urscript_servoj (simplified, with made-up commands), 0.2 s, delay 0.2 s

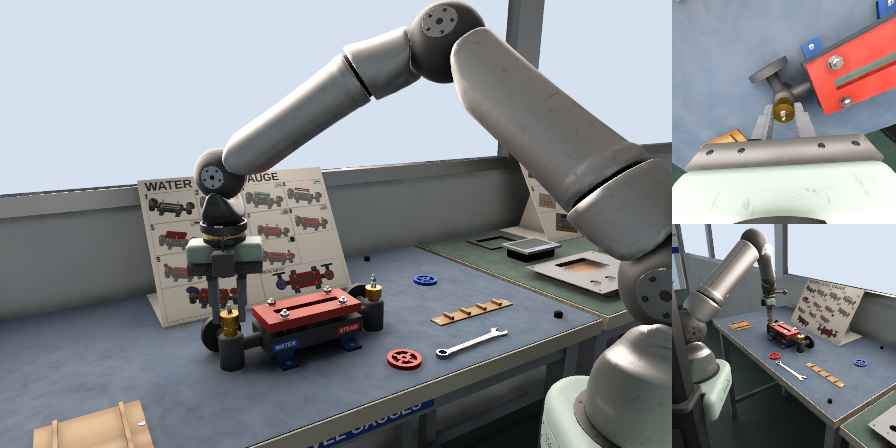R joints 46 46 37 89 -32 56 -104, 577 -211 941, 0 0 -100, -97 -25 0, 28. Torso joints 545. Camera 321 472 1262, 12 -96 -24, -99 -12 0
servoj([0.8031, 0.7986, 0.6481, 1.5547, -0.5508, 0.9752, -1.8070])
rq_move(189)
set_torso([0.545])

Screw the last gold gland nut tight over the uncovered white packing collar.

servoj([0.7872, 0.8011, 0.6221, 1.5579, -0.5389, 0.9574, -1.7317])
rq_move(255)
